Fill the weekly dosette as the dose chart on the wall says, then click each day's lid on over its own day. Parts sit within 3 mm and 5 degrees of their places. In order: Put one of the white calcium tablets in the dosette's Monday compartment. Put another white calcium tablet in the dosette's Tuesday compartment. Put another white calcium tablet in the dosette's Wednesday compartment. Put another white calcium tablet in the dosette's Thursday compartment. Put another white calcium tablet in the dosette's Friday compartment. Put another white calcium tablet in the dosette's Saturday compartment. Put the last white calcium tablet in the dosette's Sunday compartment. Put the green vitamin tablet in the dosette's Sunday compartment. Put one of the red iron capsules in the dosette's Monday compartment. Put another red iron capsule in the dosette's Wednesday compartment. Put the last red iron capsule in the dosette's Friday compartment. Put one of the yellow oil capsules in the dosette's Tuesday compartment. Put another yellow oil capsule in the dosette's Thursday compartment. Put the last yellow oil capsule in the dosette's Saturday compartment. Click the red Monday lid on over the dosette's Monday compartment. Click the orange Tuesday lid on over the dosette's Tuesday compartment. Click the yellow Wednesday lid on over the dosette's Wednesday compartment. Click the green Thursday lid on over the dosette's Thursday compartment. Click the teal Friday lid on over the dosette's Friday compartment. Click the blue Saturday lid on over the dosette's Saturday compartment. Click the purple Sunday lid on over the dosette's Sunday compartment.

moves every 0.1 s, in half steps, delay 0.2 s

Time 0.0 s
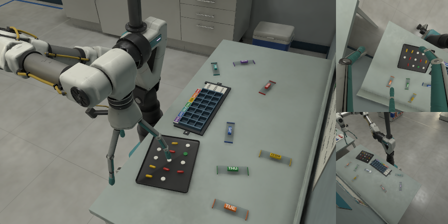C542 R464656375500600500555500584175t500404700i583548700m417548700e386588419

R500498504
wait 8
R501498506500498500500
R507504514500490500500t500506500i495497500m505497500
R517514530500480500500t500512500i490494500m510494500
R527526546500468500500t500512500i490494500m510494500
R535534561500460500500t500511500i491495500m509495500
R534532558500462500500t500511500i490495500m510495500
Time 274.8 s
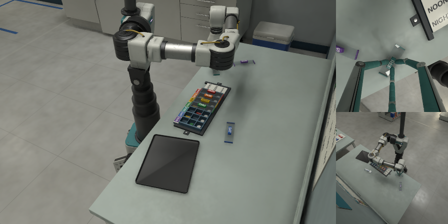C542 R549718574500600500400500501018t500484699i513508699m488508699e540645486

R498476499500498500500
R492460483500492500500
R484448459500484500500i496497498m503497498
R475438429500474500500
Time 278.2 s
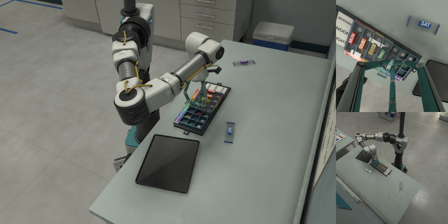C542 R518704483500600500451500413013t500485700i509507698m491508698e461643417

R501498520464492496500
R502498518463492498500
R500506514473494497500
R499514509
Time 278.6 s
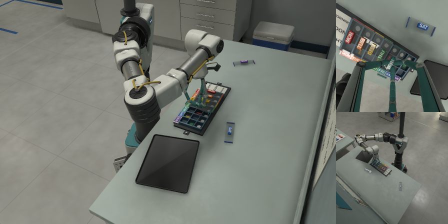C542 R519704484501599488453489412013t500485700i509507698m491508698e469642418

R497524505
R496528502497500498500
R496526502
R498520503
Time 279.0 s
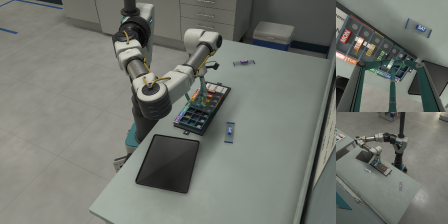C542 R519708484502598479455482413013t500485700i509507698m491508698e478643421

R499512502
hold
R503502499
R504502500
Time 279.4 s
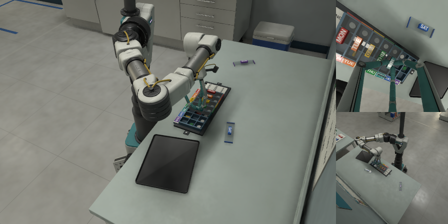C542 R519710484503598478455482413013t500485700i509507698m491508698e478644421

R506504499502500504500
R504506500505500508500
R503508499505500510500
R502510501
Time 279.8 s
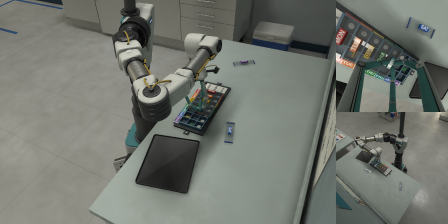C542 R520711484502598479455482413013t500485700i509507698m491508698e478644421

R501512503503500507500
R501516503
R499520502
R499522502
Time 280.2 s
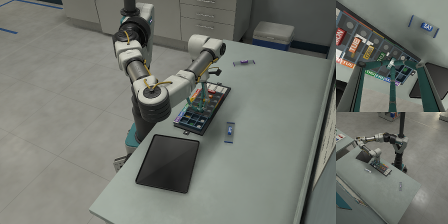C542 R520712484498598481456482412013t500486699i509508698m491509698e478645421

hold
R497520501
hold
hold
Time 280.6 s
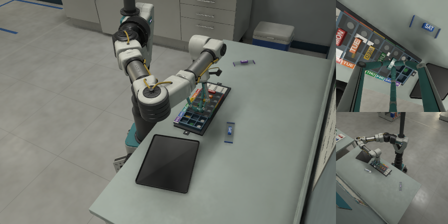C542 R520713484498598481456482412013t500488698i509510698m491511698e478645421

R496524500
R496530500
hold
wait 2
R495534497
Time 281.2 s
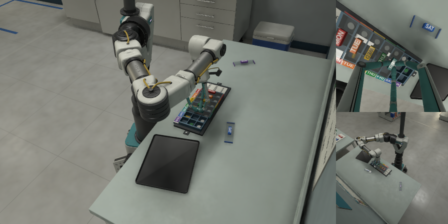C542 R520713484498598481456483412014t500489697i509512698m492512698e478646421

R495538497
R495540497
hold
hold
hold
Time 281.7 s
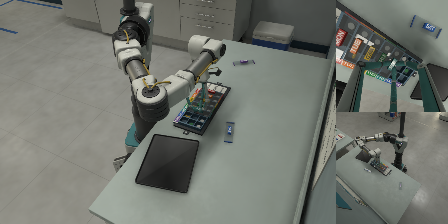C542 R520714485498598482456483412015t500491696i509514698m492513698e477646421

R494512494
R494488494e493488496
R493476496
R494466498
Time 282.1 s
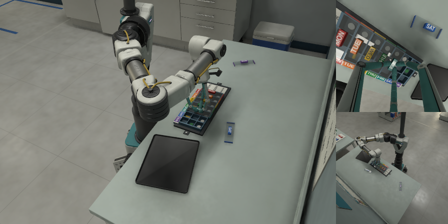C542 R520713484497598482456483412014t500489697i509512699m492512698e477646421

R495454504i499496499m500496499
R496446507
R496450507
R497460505t500506498i500498500m499497500
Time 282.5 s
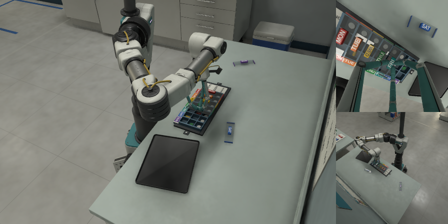C542 R520709483497598482456482412013t500485700i509508698m492508698e477644421

hold
hold
hold
hold
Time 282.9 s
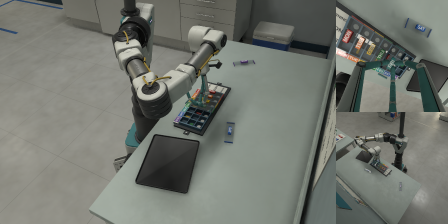C542 R519703484497598481456482412014t500485699i509509699m491509698e479641421

hold
hold
R499498502
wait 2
R495516504502500494500
R494532506504502491500
R491542506502502489500
R492540505501502491500
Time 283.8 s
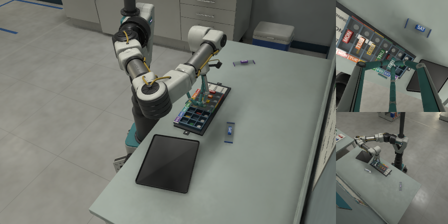C542 R519705484499598482455483412014t500485699i509509699m491509698e477642421

R497530505
R498522503
R499512502
R502506501
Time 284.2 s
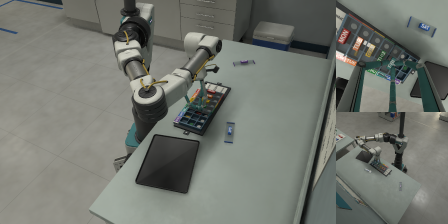C542 R519710484502598482454485412014t500485699i509509699m491509698e475644420

R503502499
R506502499
R506504499501500506500
R504506500503500509500
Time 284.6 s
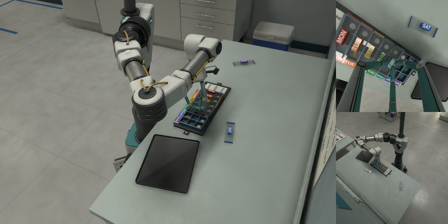C542 R519711484503598482454485412014t500485699i509509699m491509698e475644420

R502508501505500510500
R501510503506500509500
R499514502504500505500
R501518503
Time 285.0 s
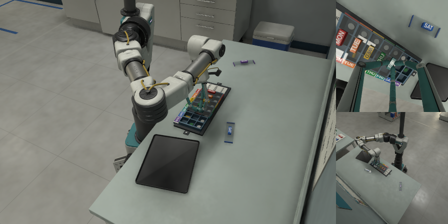C542 R520712484498599484455485412014t500486699i509510699m491509698e475645420

R501518503
R499520502m502496499
hold
Rt500501501i500493499m502493499
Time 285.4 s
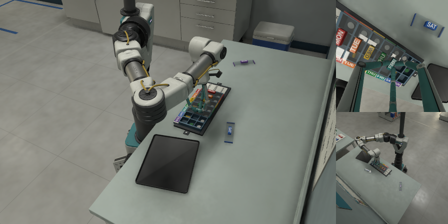C542 R520714484497599486455486412014t500488698i508512699m490511699e475646420

hold
hold
R498504499t500500501i500496500m501497500
R498494499t500501500i500500501m501500500
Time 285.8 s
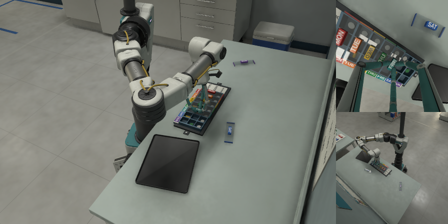C542 R520714484497599486455486412014t500489697i508512698m490511699e474646420

R498490499t500499500i501501500m499501500
R500486500t500499500i502501500m498501500
R499478502t500498500i503501500m497501500
R500470500500502500500t500498499i503502500m497501500
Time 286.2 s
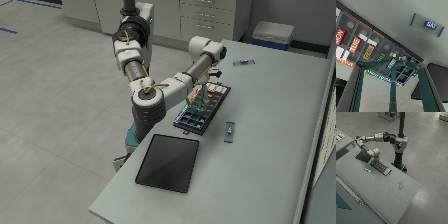C542 R520713484497599486455486412018t500486698i509513699m489512699e474646420

R509458494500514500500t500498499i503502500m497501500e492478497
R520450484503528499500t500497501i504500500m496500500
R534456470504546498500t500496502i505498501m496499501
R547468457507560497500t500496502i504497501m497498501
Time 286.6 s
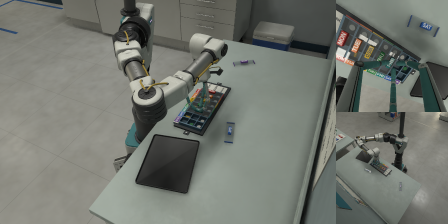C542 R520709483496599486452486413024t500484697i513515699m486513699e475644420

R554482449507568497500i503498500m498498500
R556490446506570494500i502498500
R557494444506572494500t500499500
R557496444504572493500m499500500
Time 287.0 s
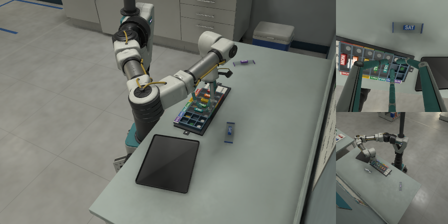C542 R529704476494599492425490435029t500480699i518511699m482511699e472642419

R557498444504572493500
R557498444504572493500
R556498446503572492500
R556496446503572492500
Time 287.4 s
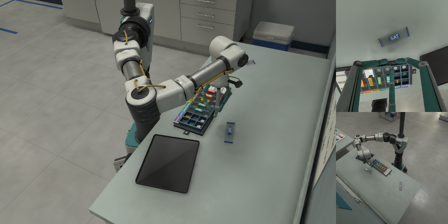C542 R536704468494600496407493464030t500479699i518511699m482511699e470643419

R551498450501568491500
R547500457500564493500e498496499
R536512466500554493500
R525522476499544494500
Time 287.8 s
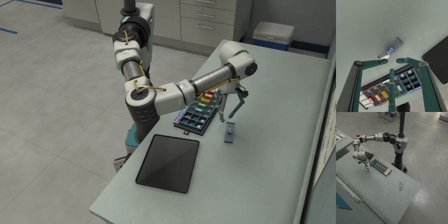C542 R545704460497600500400497501030t500479699i518511699m482511699e470643419

R513528487
R506528494499514497500
hold
R501508503
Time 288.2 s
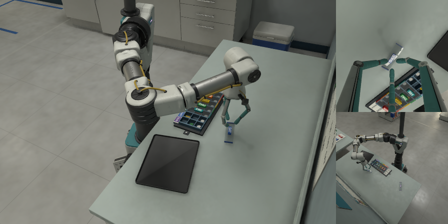C542 R550708455500600500403500523030t500479699i518511699m482511699e470643418

hold
R498500503
hold
hold
hold
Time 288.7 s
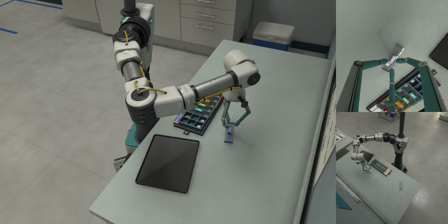C542 R550710455500600500403500524030t500479699i518511699m482511699e469644418

R494510501
R491522499
R491534499
R493540500t500502500i498499500m502499500
R496534502t500503500i495497499m505497499
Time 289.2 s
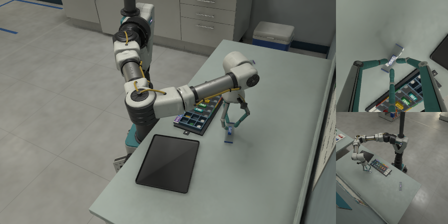C542 R549712455500600500403500524030t500479699i518511699m482511699e469645418

R498526503t500501500i498499500m502499500
Rt500504500i496498500m504498500
Rt500504500
Rt500504500i496498500m504498500
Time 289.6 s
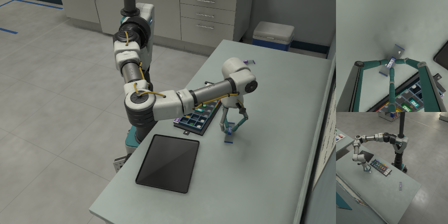C542 R549717455500600500403500524023t500481699i515509699m485509699e468646418

Rt500499500i500499500m504497500
Ri501500500m504497500
Rm504497500
R499498502i499499500m501499500
Rt500505499i494496498m505497498
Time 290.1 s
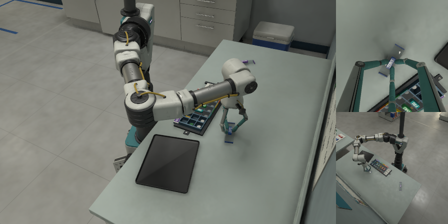C542 R549718455500600500403500524019t500482700i514508700m489507700e468647418

hold
R499496502t500505499m505496498
R499486502
R495474504500498500500
R486460510500486500500
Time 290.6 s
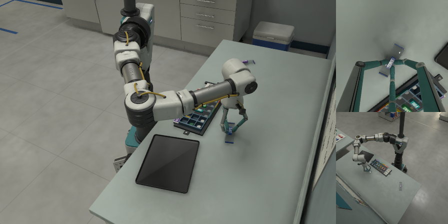C542 R549718455500600500403500524015t500483699i511507699m491507699e468647418

R471448519500468500500
R452438531500448500500
R435432539499434502500
R424436544499424502500
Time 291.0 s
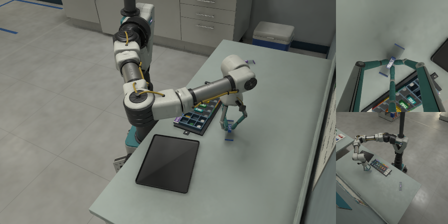C542 R547712456500600500401500515014t500483700i511507699m491507699e466645418

R419444548499420502500m503495498
R419462548500418500500
R418478549500418500500
R417488547500418500500e447492494
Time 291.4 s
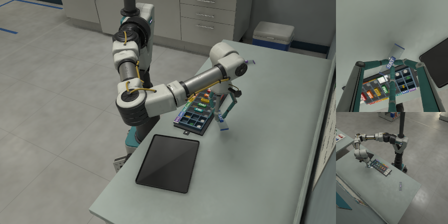C542 R537704462500600500402500481014t500483700i511506699m491507699e462643417

R419496548501420503500
R423496546501422503500
R432500542501428503500
R446502532502438501500i499497500m502496499
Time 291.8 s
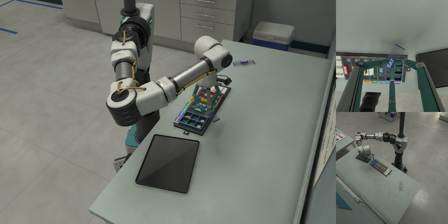C542 R525701469501600500419500441014t500483700i510506699m491506699e455642416

R460506524500452500500
R476512515500468500500
R487516509
R494514506
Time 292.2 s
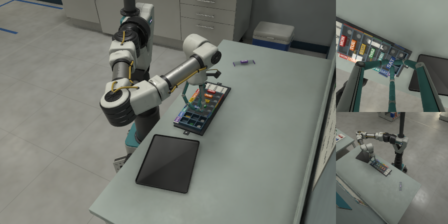C542 R515702474500600500447500415014t500483700i511506699m491506699e450642416

hold
hold
hold
hold
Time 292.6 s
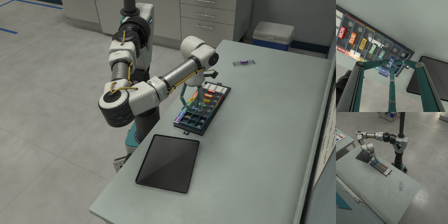C542 R514704475500600500451500413014t500483700i511506699m491506699e450643416

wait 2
R495512504498502492500
R490526505497504486500
R487534506496504483500
R490534505t500506498
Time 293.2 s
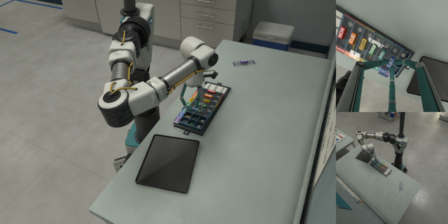C542 R514705475502600500451500413014t500483700i511506699m491506699e449643416

R495528504498500492500
R498522503
R500514504
R501506503
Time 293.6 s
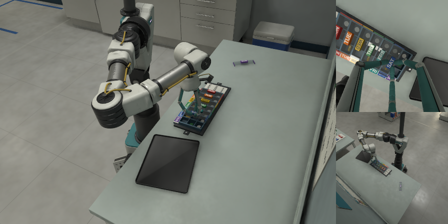C542 R513710475508600498450503414014t500483699i511506699m491506699e444643416

R504502500
R506500499501500503500
R506502499503500507500
R504504500503500509500
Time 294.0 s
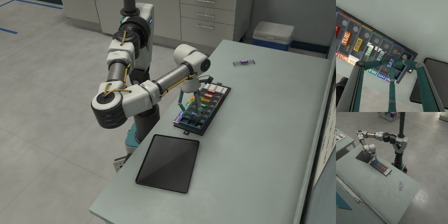C542 R514712475509600498450503414014t500483699i511506699m491506699e443644416

R503508499505500510500
R502510501
R499514502
R499518502
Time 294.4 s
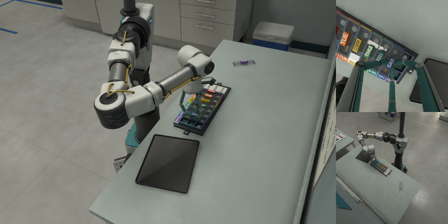C542 R514713475504600500450502414014t500483699i511506699m491506699e445644416

R499520502
R499522502
R499522502t500504499i497498499m504497499
hold
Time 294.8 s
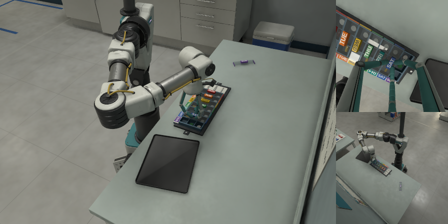C542 R514714475503600501450502414014t500483699i510506699m491506698e446645416

hold
R500520500
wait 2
R500508500t500502500i498499500m502498500
R500496500t500501500i500500501m500500501
R500492500t500499500i501501500m499501500
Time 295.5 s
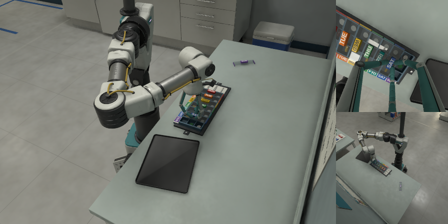C542 R514714475503600501450502414014t500484698i510507698m491507698e446645416

R499490502t500498500i502501500m498501500
R498482503500500500500t500498500i503501500m498501500
R500470507i503501500m498501500
R513458525500498500500t500499500
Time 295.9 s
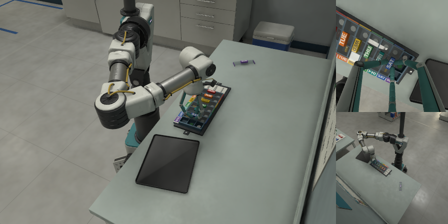C542 R514714475503600501450502414018t500481699i512507698m489507698e446645416

R530450546500494500500i504502500m496502500e565490502
R551454576499488502500i504502501m495502501e616492508
R569462599499484502500m495502501e652488522
R578476615499482502500t500499501i502501501m497501501
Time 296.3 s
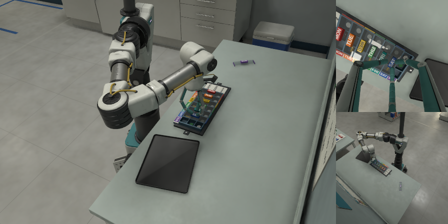C542 R516709477503600501450503413022t500480699i515509698m487509698e450644416

R584488621499482502500
R584496624500482500500
R586498625500482500500
R586498625500480500500
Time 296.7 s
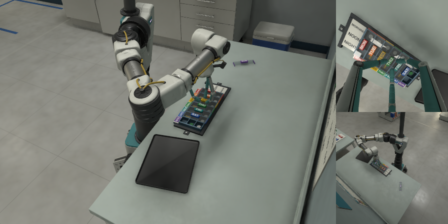C542 R527704492502600501458501409029t500479700i518510699m482510699e476642420

R584498624500480500500
R584498624500480500500m499500500e626496593
R584498624501482498500e613494594
R586498625501482498500
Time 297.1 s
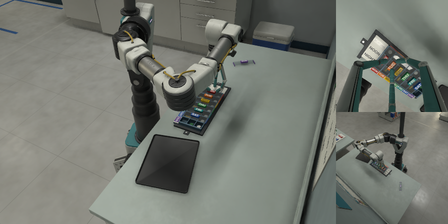C542 R543704513500600501469501405029t500479700i518510699m482510699e506643436

R586498625501482498500
R586498625500480500500
R584498624498480499500
R584498624498480499500
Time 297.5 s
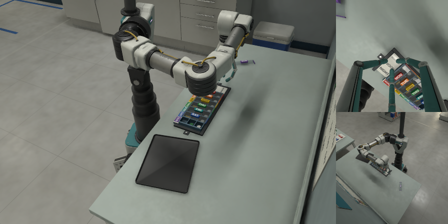C542 R556704532500600501478501402030t500479700i518510699m481510699e523642453

R584500624499482497500
R584500624501482498500
R584500624501482498500
R584498624501480498500
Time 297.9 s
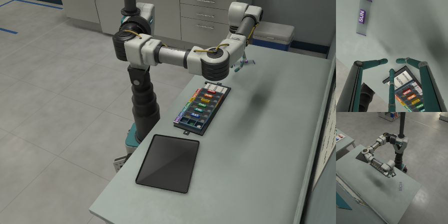C542 R570704551500600500489500401030t500479700i518510699m481510699e535641473

R584498621501482498500
R578498615499482497500
R570500602499484497500
R555512581499486497500
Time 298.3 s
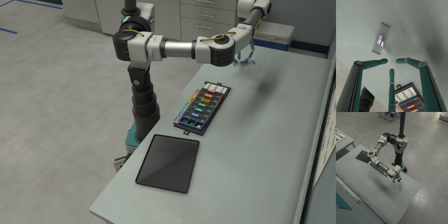C542 R582704567499600500498500400030t500479700i518510699m481510699e540640489

R539524558501488498500
R523530534
R511528516
R503518507
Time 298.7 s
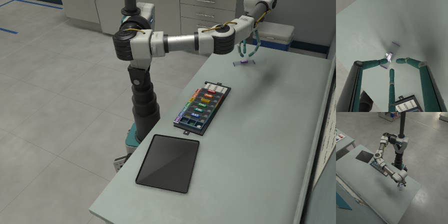C542 R592706581499600500506500400030t500479700i518510699m481510699e543640507

hold
hold
hold
hold
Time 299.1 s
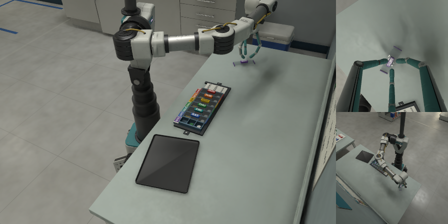C542 R593710583500600500508500400030t500479700i518510699m481510699e543642509

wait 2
R490510501498500499500
R484522499
R482536498
R489540498t500503500i498499500m502499500
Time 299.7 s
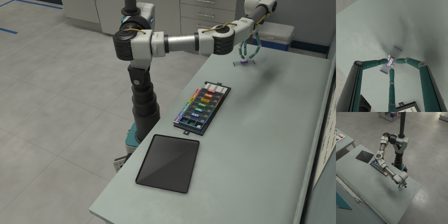C542 R593710583500600500507500400030t500479700i518510699m481510699e543642509

R496536500t500504499i496498499m504498499
R497526501t500505499i495497499m505497499
R497516501t500501500i499499500m501500500
Rt500498501i502501501m499501501
